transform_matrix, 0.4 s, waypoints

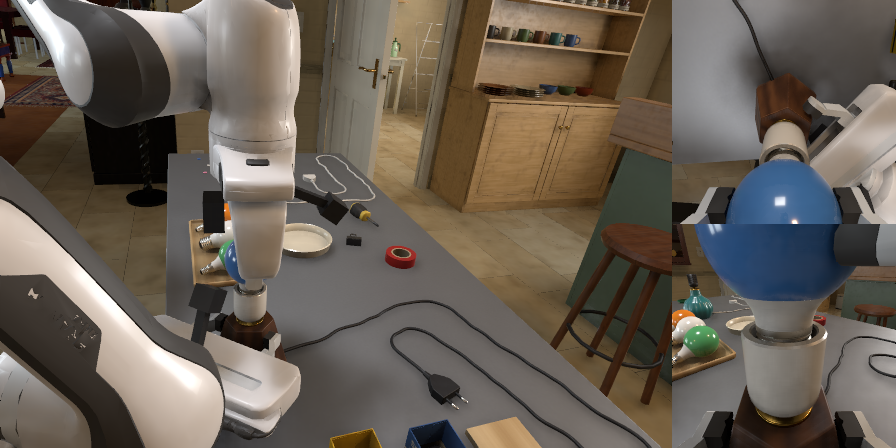R 614 -56 75, 52 86 0, 86 -52 0, 62. L 622 -45 173, 0 1 -100, 9 -100 -1, 59. Camera 629 -495 441, 18 89 -43, 98 -15 10
right matrix: -0.003 0.856 0.518 0.614 0.000 -0.518 0.856 -0.056 1.000 0.002 0.002 0.075; gripper: 0.062
left matrix: 0.996 0.093 0.002 0.622 0.093 -0.996 0.005 -0.045 0.002 -0.005 -1.000 0.173; gripper: 0.059

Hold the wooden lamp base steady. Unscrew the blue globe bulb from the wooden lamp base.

right matrix: -0.002 0.855 0.519 0.614 0.000 -0.519 0.855 -0.057 1.000 0.002 0.001 0.075; gripper: 0.052
left matrix: 0.951 0.310 0.000 0.622 0.310 -0.951 0.006 -0.045 0.002 -0.005 -1.000 0.174; gripper: 0.055
